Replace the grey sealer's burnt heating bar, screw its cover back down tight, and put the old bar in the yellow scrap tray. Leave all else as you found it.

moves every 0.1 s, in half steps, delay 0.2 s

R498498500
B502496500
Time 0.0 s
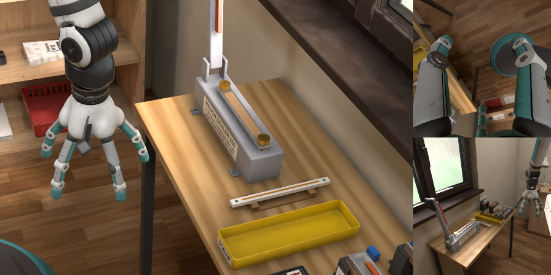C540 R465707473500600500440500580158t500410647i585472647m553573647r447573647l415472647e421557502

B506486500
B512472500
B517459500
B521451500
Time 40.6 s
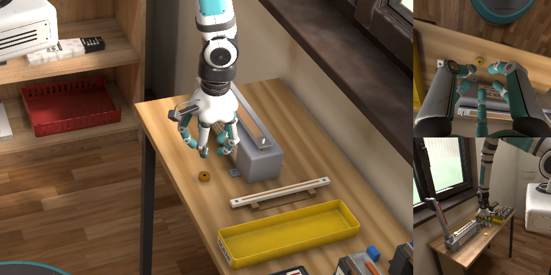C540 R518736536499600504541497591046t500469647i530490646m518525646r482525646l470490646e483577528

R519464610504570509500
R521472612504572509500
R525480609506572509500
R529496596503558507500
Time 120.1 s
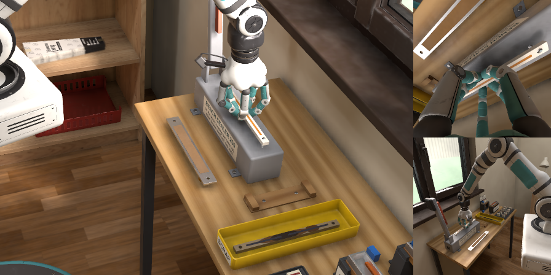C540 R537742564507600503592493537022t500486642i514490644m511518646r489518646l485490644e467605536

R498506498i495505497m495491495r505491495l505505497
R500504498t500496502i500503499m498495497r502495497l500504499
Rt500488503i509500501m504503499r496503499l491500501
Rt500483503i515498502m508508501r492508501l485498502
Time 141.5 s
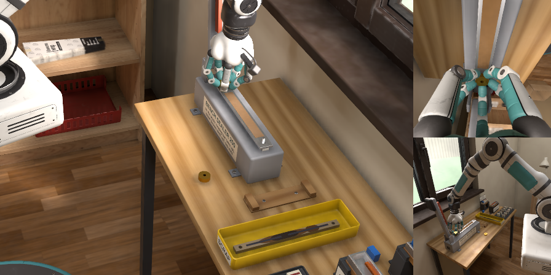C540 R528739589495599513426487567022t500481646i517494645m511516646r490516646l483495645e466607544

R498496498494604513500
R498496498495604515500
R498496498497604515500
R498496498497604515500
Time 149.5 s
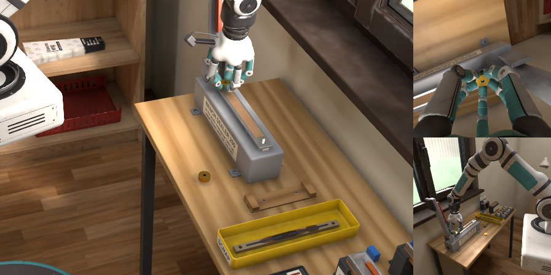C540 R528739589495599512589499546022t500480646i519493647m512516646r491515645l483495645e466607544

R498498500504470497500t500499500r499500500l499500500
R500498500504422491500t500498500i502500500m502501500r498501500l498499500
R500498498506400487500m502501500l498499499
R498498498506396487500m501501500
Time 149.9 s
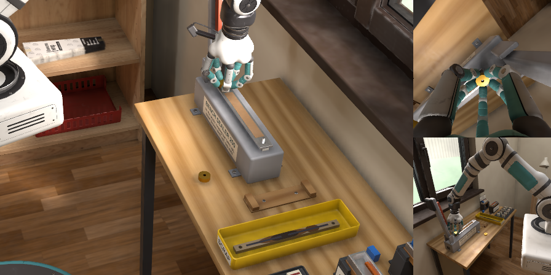C540 R528739589495599513590499544026t500479646i520493646m513518646r489517646l481494645e466607544

R498498498506396487500
R500498498506396487500l500501500
R500498498506396487500i501500500m500501500r499501500l500500501
R500498498506396487500l500500501
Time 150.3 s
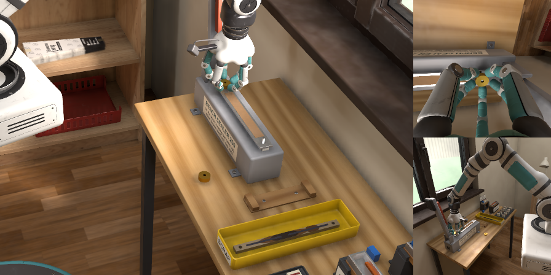C540 R527739589495599513532490594029t500478646i522493646m515519646r488518646l480493644e466607544

R500498498506396487500
R500498498506398487500t500499500r499501500l499499500
R498498498506398487500t500498501i501499500r499501500l498499501
R498498498506396487500r499501500
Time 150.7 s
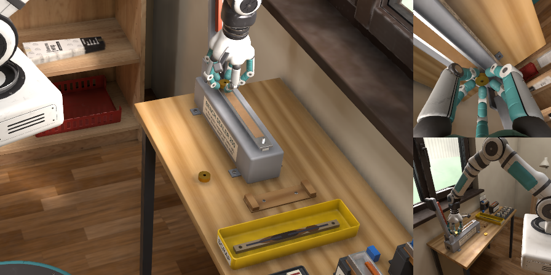C540 R528739589494599513455486588030t500478646i522493646m515519646r487519646l479493645e466607544

R500498498505396485500t500501501i498500501m499499501r500498501l500500502
R500498498505396485500t500504501i496501501m497497501r501497501l503501501
R498498498506406489500t500505500i496502500m497497500r502496500l504502500
R500498498505444493500t500505500i494502500m496496500r503495500l506502500
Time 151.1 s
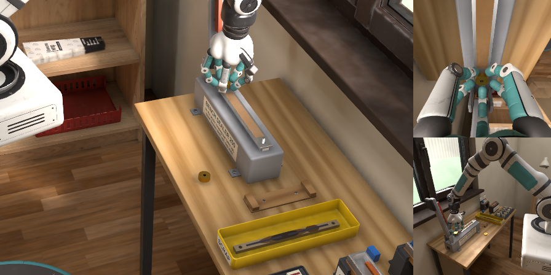C540 R528739589495599512405491530031t500477647i522492647m515519647r486519647l478493647e466607544

R500498498502482498500t500504498i494502497m496495497r503495497l506502497
Rt500509494i486504492m492489492r508489492l514504492
Rt500515491i479506486m488483487r513482486l521507486
R500498498500510500500t500515491i479507486r514483487l521507486
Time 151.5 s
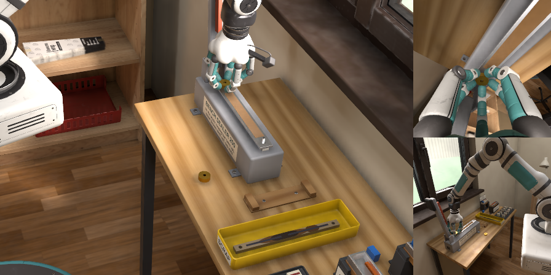C540 R528739589495599513400495495023t500480647i519494647m511515646r488516647l481494647e466607544

R500496498497548507500i480507487
R500496498496586511500
R500496498494602513500i481508488m488485489r512483488l521505488
R498496498494604513500i481509488l521503488
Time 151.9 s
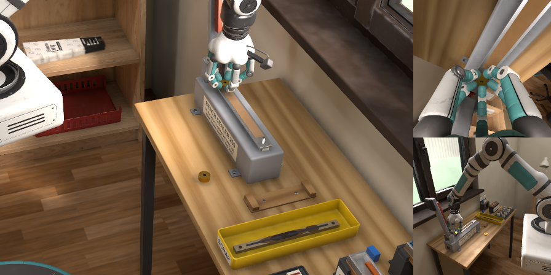C540 R528739589494599513402492520021t500482645i517493646m511514645r489516645l482496646e466607544

R498496498494604513500
R498496498494604513500t500513493i480509487m486485488
R498496498494604513500
R498496498495604515500
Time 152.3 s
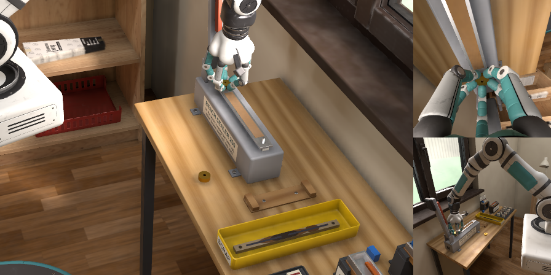C540 R528739589495599513446487583021t500482645i518493646m512514646r489516645l483496645e466607544

R498496498497604515500
R498498498496604513500
R498498498495604515500i481511487l520502489
R498498498495604515500
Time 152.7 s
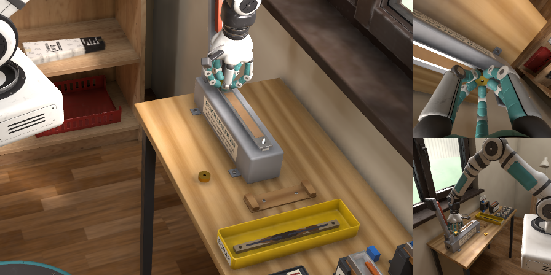C540 R528739589495599513523488597021t500482645i517493646m511515646r489516645l483496645e465607544

R500498498495604515500t500507496i490506494m493492494r506491494l510501495
R498498498495604515500t500500499i499500500m500499500r500500501l500501500
R498498498496584511500t500499500i500499500m500501500r500501500l499500500
R498498498499542506500i501500500m500501500r500501500
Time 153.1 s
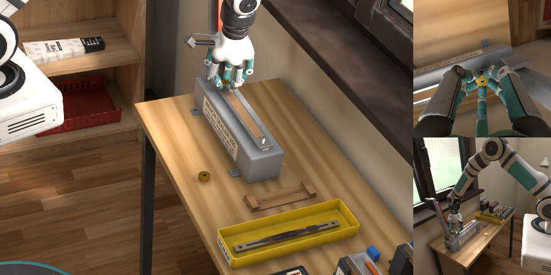C540 R528739589495599512590499543022t500481646i518492647m512515646r489516645l482495645e466607544

R500500498502492500500t500499500r500500499l500499500
R500500498503440493500i501500500m500501500r499500500l500499500
R500498498506408489500t500497500i503500500m501502500r498502500l498499500
R500498498506396487500i502499499m502502499
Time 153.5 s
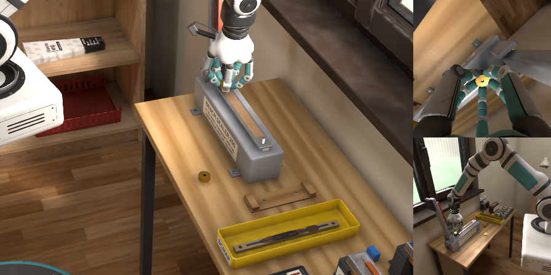C540 R528739589495599513593500537025t500480646i519492647m513517646r488517646l481495646e466607544

R500498498505396485500l498499500
R498498500506396487500i501500500
R498498498506396487500t500499500i502500500m501501500l498499500
R500498498506396487500i502501501m500501501l498499501
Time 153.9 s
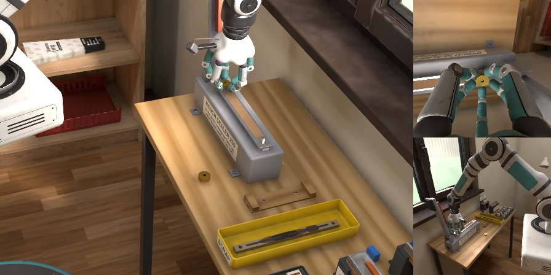C540 R527739589495599513540490591030t500477646i521491646m514519646r486519646l479494646e466607544

R500498498506396487500t500498501m500501501r499501501
R500498498506396487500l499499501
R500498498506396487500i501500500
R500498498506396487500
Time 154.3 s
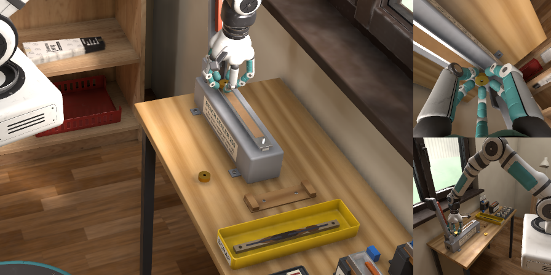C540 R527739589494599513462486592033t500476646i523492647m515520646r486519646l477493646e466607544

R500498498506396487500t500501500i499501500m499499500r501499500l501500500
R498498498508396486500t500505500i495502500m497496500r503496500l505501500
R498498498508398486500
R500498498504428489500t500505500i495502500m497496500r503496500l505502500
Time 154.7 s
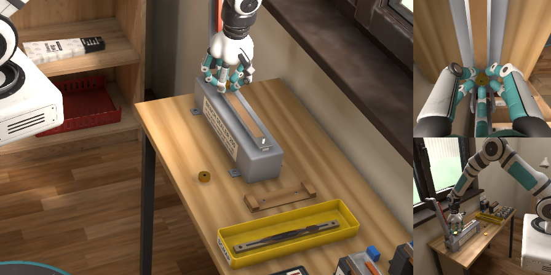C540 R527739589494599513404491527031t500477647i522493647m514519647r486519647l478493647e466607544

R500498498t500502499i498501499m499498499r501498499l502501499
R498498498499526504500t500507496i490503494m494491494r506492494l510504494
R498498498496574511500t500512493i482505489m489484489r511485489l518507489
R500498498494598513500t500515492i479507487m487483487r512483488l521508487
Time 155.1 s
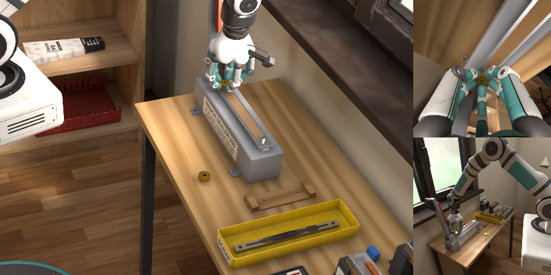C540 R528739589495599513400495499025t500480647i519494647m512517647r488516647l481493647e466607544

R499496496494604513500t500514492i480507488r511484489l520507487
R499496496494604513500l519507488
R497496496494604513500i481506488m486483487
R498496498494604513500
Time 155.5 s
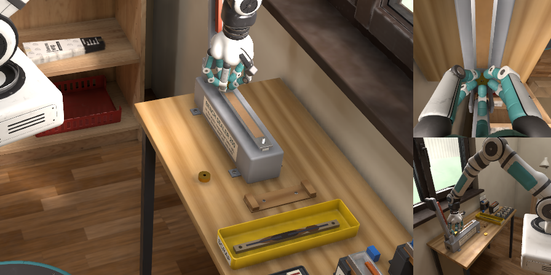C540 R528739589495599513425487565021t500482645i518495646m512515646r490515645l483494645e466607544

R498496498494604513500
R498498498494604513500
R498498498495604515500
R498498498495604515500
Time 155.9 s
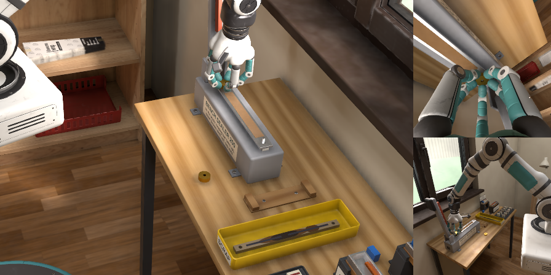C540 R528739589495599513495487599021t500482645i518495646m512515646r490515645l483494645e466607544

R498498498495604515500
R498498498495604515500t500509495i485504491m490488491r507488493l513504493
R498498498495604515500t500503499i496501498m497496498r502496498l504501498
R498500498494596513500t500499500i501500501m501501501r499500500l499500500
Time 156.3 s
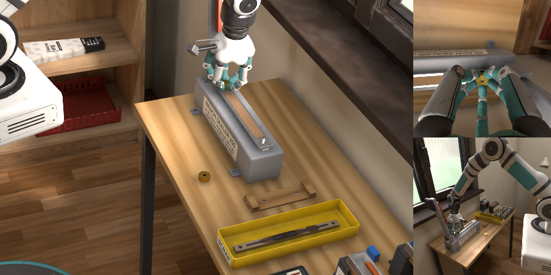C540 R528739589495599513568494573021t500482645i518495646m512515646r491515645l483494645e466607544

R498504498498560509500i504499502r499501500
R498504498500514502500t500499500m503503502r499501500
R498504498501460496500t500499500i505499502m503504502r499501500l499500500
R498504500504416489500t500497500i506498501m504506502r498502500l498499500
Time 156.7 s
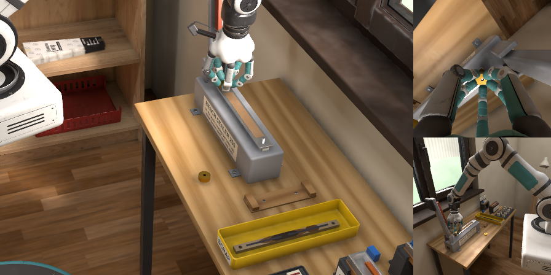C540 R528738589495599513596501526021t500480646i516495645m510513644r490516645l482494645e466607544

R498504500506398487500i506498501m506506502l497499500
R498502498506394487500t500499500i503499500m506505502
R500498498506394487500i501500500m502501500
R500498498505396485500m499499500l500500499
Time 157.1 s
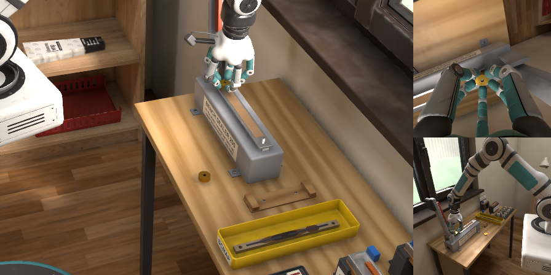C540 R528739589495599513564493576029t500477646i522493646m514519646r488518645l479493645e466607544

R500498498505396485500t500499500i501500500m499500499r499501500l499500500
R498498498506396487500t500498500i501499500m499500500r498501501l498499501
R498498498506396487500m500501500r498501501
R500498498506396487500t500498501r498501501
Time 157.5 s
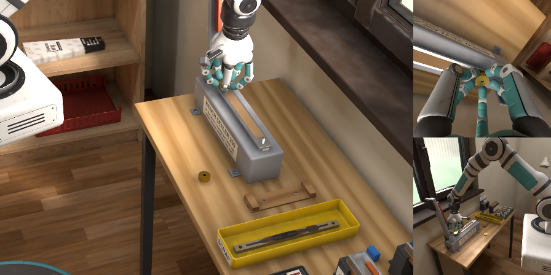C540 R527739589495599513479486597031t500477646i523493646m515519646r487519645l478493645e466607544

R500498498506396487500l499500501
R500498498506396487500
R500498498506396487500t500503500i498501500m498499500r501498500l502501500
R500498498505398485500t500505500i496501500m497497500r502497500l505502500
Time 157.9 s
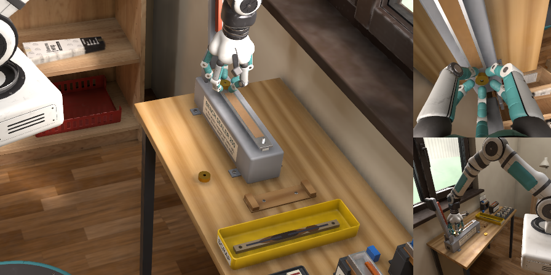C540 R527739589494599513421488561033t500475647i523492646m515520646r486520646l477492646e466607544

R498498498506414487500t500505500r503496500
R498498498503452493500t500505500i496501500m498496500r503496500l505502500
Rt500502500i496501500m498496500r503496500
Rt500502499i498501499m499498499r502498499l504501498
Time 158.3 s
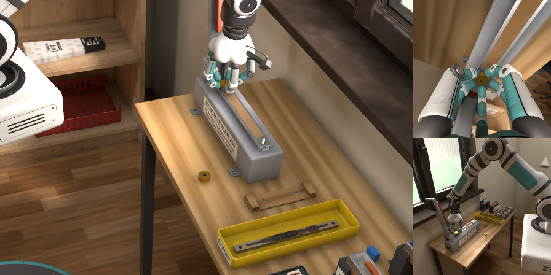C540 R527739589495599513400495497026t500479647i520493646m512517646r488517646l480494647e466607544

Rt500508495i490503494m494492494r507491493l512504493
R500498498500516502500t500512493i485505491m491488491r510487490l517505490
R500498498498556509500m492489493l516505491
R500498498496590511500m492490493r508488492
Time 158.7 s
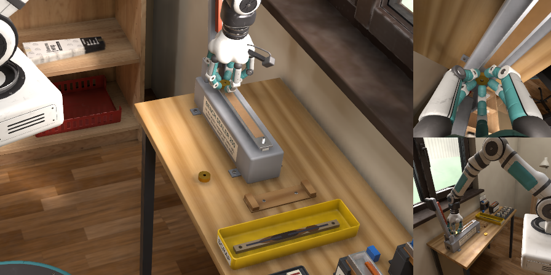C540 R528739589495599513400495500021t500481646i519494646m511515645r489515646l482495646e466607544

R499498496494602513500t500511494i484506491m490489492r509487491l517503490
R497496496494604513500t500513493i482506489m488487490r510484489l519503489
R498498498494604513500t500514492i480507487m487485488r511483488l521504487
R498498498495604515500l521503487
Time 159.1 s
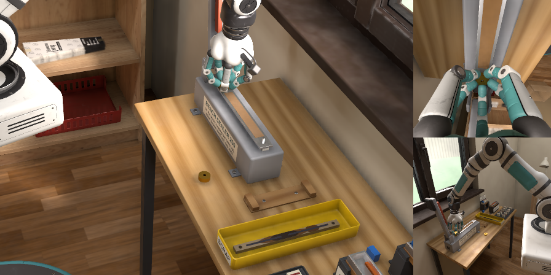C540 R528739589495599513420488559021t500482646i519494646m512515645r490515645l482496646e466607544

R497500496495604515500m489487490r510488492
R498500498492604514500t500515492m492489493
R498502498492604514500
R498502498494604513500i484506491m492487491r511487491l521503488
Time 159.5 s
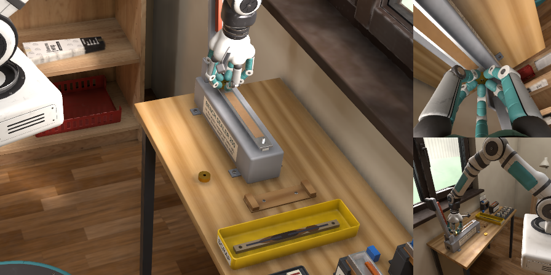C540 R528738589495599513487486598017t500482646i517494644m509513644r490512644l483495645e466607544

R498502498495604515500
R498504498495604515500i483506490m490486489r511486489l519505488
R496504501494604513500t500510494i486505492m491489492r508489492l515504491
R496504501494604513500t500500499i496503497m497498497r501497498l504500497
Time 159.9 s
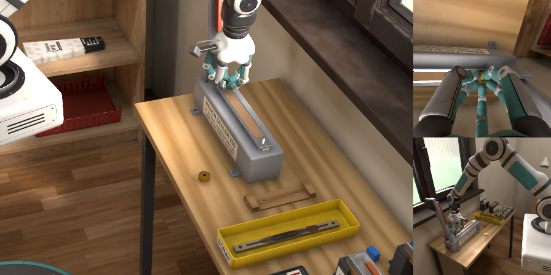C540 R528738589495599513562493578016t500483645i516494645m510513645r491513644l485496644e466607544

R496506501496576511500t500490503i505500501m503506502r495506502l493497502
R496506501499534506500t500489503i508499501m504508502r494508503l491497502
R496504501502480500500t500487504i509499502m505510503r493510504l490497503
R498502498504430491500i507498502r495508503l492497502
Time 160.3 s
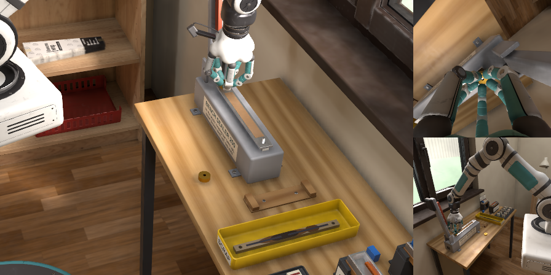C540 R528738589495599513596501527019t500483644i517494645m511514644r490514644l483495645e466607544

R500498498506404487500t500498501i502500501m501502501r498502501l498499501
R500496498506396487500t500501500r500499500
R500498498506396487500
R500498498506396487500m500499500
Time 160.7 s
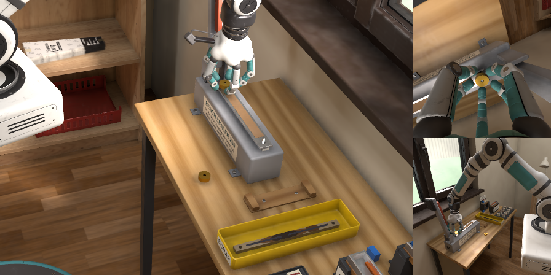C540 R527739589495599513570494572037t500473647i525492647m515521647r484522647l475492647e466607544

R498498498506396487500
R498498498506396487500t500501500
R500498498506396487500
R500498498506396487500
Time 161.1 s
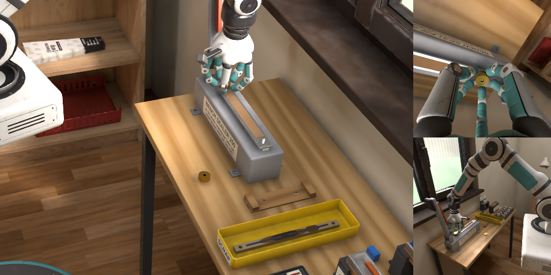C540 R527739589494599513497487599035t500474647i524493647m515521647r485520647l476492647e466607544

R500498498505396485500t500503500i497501500m498498500r502498500l503501500
R498498498505396485500t500506500i494501500m497495500r504495500l506502500
R498498498506404487500m497495500
R500498498505440493500t500505499i494502499m496495499r504495499l506502499
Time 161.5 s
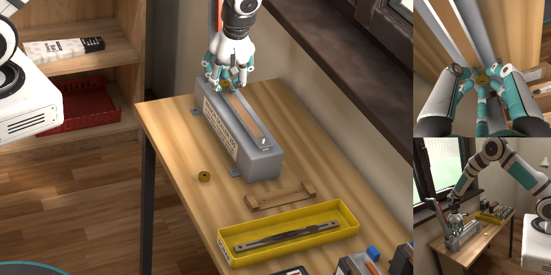C540 R528739589495599512427488567032t500477647i523493647m514520647r486519647l477493647e466607544

R500498498502486500500t500504498i494502497m496496497r503495497l506502497
R500498498497540505500t500510494i487504492m492490492r509489491l513504492
R500498498496584511500t500515491i480506487m488484487r514483486l520507487
R498498498494602513500i479507487m488483488r514482487l521506487
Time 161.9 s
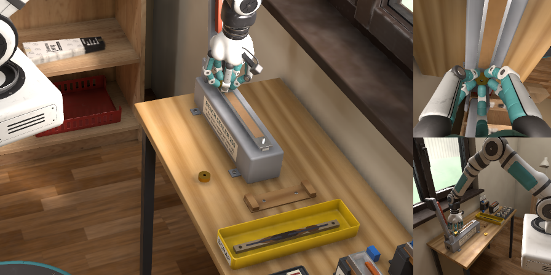C540 R528739589495599513413489548022t500481646i518494646m511515646r488516646l481495646e466607544

R498496498494604513500t500514492m488485488r512484488l520504488
R498498498494604513500i480508487r511484489
R497498496494604513500i479509486m488487490r509487491l520503488
R498500498494604513500m491489492
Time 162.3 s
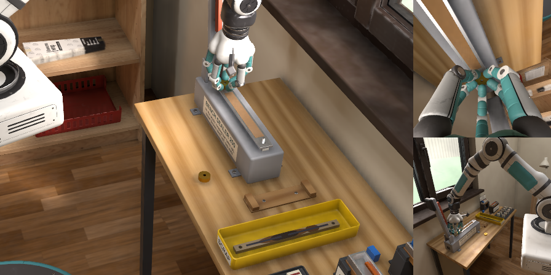C540 R528739589495599513464486592017t500482646i518493646m510512644r491513644l483496645e466607544

R498502498495604515500t500514492i482509488m491488492l520502489
R498502498495604515500i485508490m491487491r510487491l520502488
R498502498493604516500i483507489m490486489r511485489l519505488
R498504500492604514500t500511494i485506491m491488491r509487491l516504490
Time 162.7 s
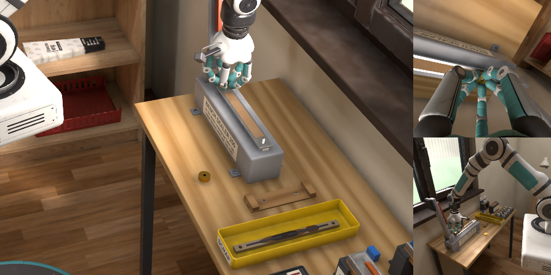C540 R528738589495599513541490590017t500483645i515494644m509513645r490513644l483495645e466607544

R498504500494604513500t500500499i493502496m496495496r504495497l506502497
R496504499496584511500t500492502i504500500m503505500r497504501l495498501
R496506499499542506500t500489503i508499501m505508502r494508502l491498502
R496504501502490500500t500489504i509499502m505510503r493509503l490497503
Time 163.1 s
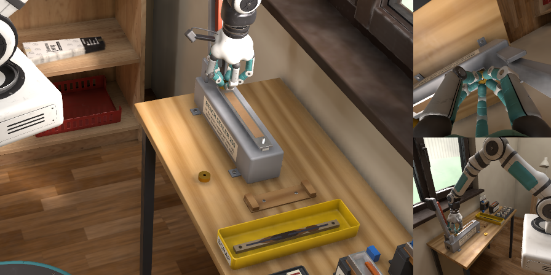C540 R528738589495599513593500536014t500486643i516493645m510512644r491512644l485495644e465607544

R498502500503440493500t500493502i508498502m505508503r494508503l491497503
R500498498504408489500t500498500i503499501m502503501r498503501l497499501
R500498498506396487500m500499500
R500498498506396487500t500501500i499500500m499499500r501499500l501500500
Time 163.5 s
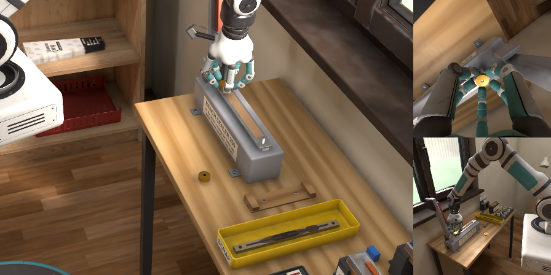C540 R527739589495599512585498553036t500474647i524492647m515521647r484521646l475492647e466607544

R500498498506396487500l501500500
R500498498506396487500
R500498498506396487500
R498498498506396487500
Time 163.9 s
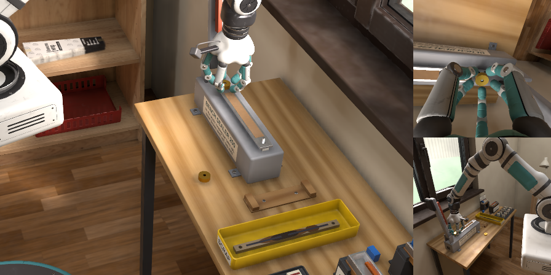C540 R528739589495599513521489597035t500475647i524492647m515521647r485521647l476492647e466607544

R498498498506396487500
R500498498506396487500t500501500i499500500m499498500r501499500l502501500
R500498498506396487500t500505500i495501500m497495500r503496500l505502500
R500498498506400487500
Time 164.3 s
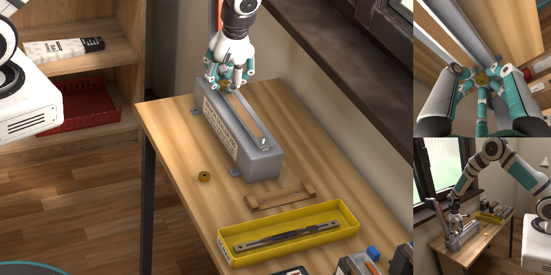C540 R527739589494599513445487582034t500475647i524492647m515521647r485520647l476492647e466607544

R498498498504432491500t500505500i495502500m497495500r503496500l505502500
Rm499498500
R500498498499530504500t500505497i492503496m495493496r505494496l508502496
R500500498496578509500t500511494i485505491m490487491r510487491l516505491
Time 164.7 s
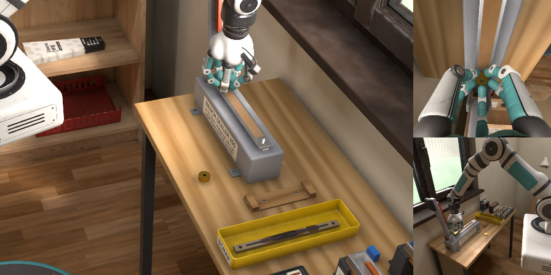C540 R527739589494599513407490536025t500480647i520493647m512516647r488517647l480494647e466607544

R500500498494600513500t500516491i479507486m486482486r513482487l522506486
R498498498494604513500t500514492r511483488
R498498498494604513500i480508487r510486490l520504487
R498502498494604513500i482508489m491487491r509488491l519503489
